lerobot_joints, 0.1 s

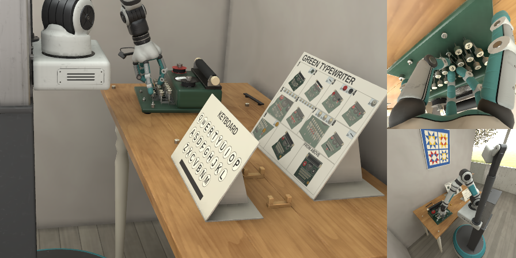R joints -52 22 133 -51 22 102, 377 294 66, 34 -3 -94, 94 -4 35, 17, tips 0 -17 147, 101 -33 139, 11 15 146, -8 11 144, -104 -34 136. Torso joints 669. Base. Camera -42 -1616 580, 27 91 -33, 96 -26 7
{"j1.pos": -52.3, "j2.pos": 21.6, "j3.pos": 132.6, "j4.pos": -50.7, "j5.pos": 21.8, "j6.pos": 101.7, "grip.pos": 11, "thumb_x.pos": 0.0, "thumb_y.pos": -17.5, "thumb_z.pos": 146.6, "index_x.pos": 100.8, "index_y.pos": -33.2, "index_z.pos": 138.6, "middle_x.pos": 11.5, "middle_y.pos": 14.9, "middle_z.pos": 146.2, "ring_x.pos": -8.4, "ring_y.pos": 11.1, "ring_z.pos": 144.2, "little_x.pos": -104.4, "little_y.pos": -34.0, "little_z.pos": 136.4, "t1.pos": 668.7, "forward.pos": 0.0, "left.pos": 0.0, "turn_left.pos": 0.0}

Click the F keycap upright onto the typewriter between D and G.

{"j1.pos": -52.2, "j2.pos": 21.5, "j3.pos": 132.6, "j4.pos": -50.4, "j5.pos": 21.8, "j6.pos": 101.3, "grip.pos": 14, "thumb_x.pos": 0.0, "thumb_y.pos": -16.6, "thumb_z.pos": 146.6, "index_x.pos": 106.8, "index_y.pos": -34.7, "index_z.pos": 133.6, "middle_x.pos": 11.7, "middle_y.pos": 15.2, "middle_z.pos": 146.5, "ring_x.pos": -12.3, "ring_y.pos": 17.0, "ring_z.pos": 146.7, "little_x.pos": -108.7, "little_y.pos": -35.6, "little_z.pos": 133.1, "t1.pos": 668.7, "forward.pos": 0.1, "left.pos": 0.0, "turn_left.pos": 0.0}
